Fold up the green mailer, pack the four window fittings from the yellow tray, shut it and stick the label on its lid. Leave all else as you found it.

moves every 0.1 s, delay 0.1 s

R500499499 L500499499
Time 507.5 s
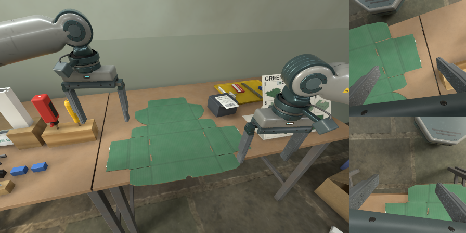C538 R567602328500600500400500494128e646547299 L444584353500600500400500494128e373531308 E497537

R500498499 L500498499
R500494499e499496501 L500494499e501496501
R499489499e499490501 L499489499e501490501
R499482499e499483502 L499482499e500484501
R499477499e499478502 L499477498e500479501
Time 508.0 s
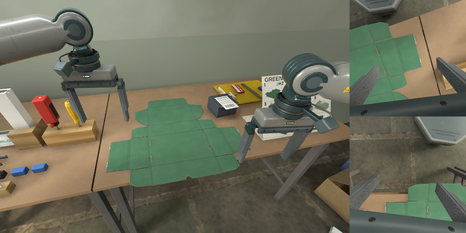C538 R567602328500600500400500494128e646547299 L444584352500600500400500494128e373531308 E497537

R500472499e499474501 L500472498e501475501
R500468499e499473501 L500468499e502472501
R500467499e499472501 L500467499e502472501
R499469499e499473502 L500469499e501473501
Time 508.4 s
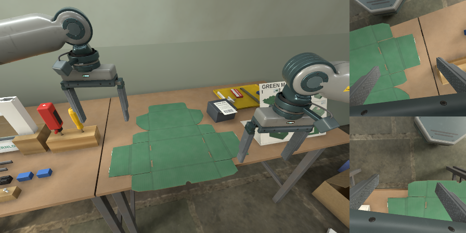C538 R567601328500600500400500494128e646547299 L444583352500600500400500494128e373531308 E497537

R499471499e499473502 L499471499e501473501
R499471499e499473502 L499472499e501474501
R500473499e499474501 L499473499e501475501
R500474499e499475501 L500475499e501476501
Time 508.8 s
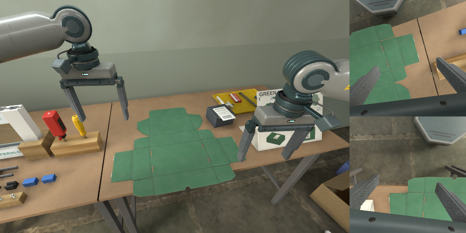C538 R567600328500600500400500494128e646547299 L444582352500600500400500494128e373531308 E497537

R500476499e499477501 L500476499e501477501
R500476499e499477501 L500476499e501477501
R499476499e499477501 L500476499e501478501
R499477499e499479501 L500477499e501479502
